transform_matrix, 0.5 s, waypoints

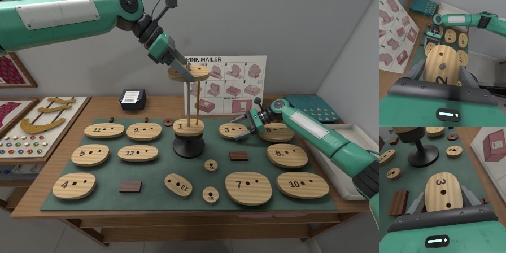R 692 -211 840, 0 82 -57, 100 1 1, 90. L 619 8 1168, -1 -70 -71, -99 -7 8, 88. Base. Head 0 44. Camera 138 0 1397, 72 0 -70, 0 -100 0
right matrix: -0.010 1.000 -0.004 0.692 0.568 0.008 0.823 -0.211 0.823 0.006 -0.568 0.840; gripper: 0.090
left matrix: 0.110 -0.994 -0.009 0.619 -0.707 -0.072 -0.703 0.008 0.698 0.084 -0.711 1.168; gripper: 0.088
base: 0.000 0.000 0.000
head: 0.003 0.766

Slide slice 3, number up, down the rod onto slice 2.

right matrix: -0.016 1.000 0.000 0.692 0.567 0.009 0.823 -0.211 0.823 0.013 -0.567 0.839; gripper: 0.080
left matrix: 0.111 -0.994 -0.010 0.618 -0.708 -0.072 -0.703 0.007 0.698 0.085 -0.711 1.095; gripper: 0.078
head: 0.006 0.767
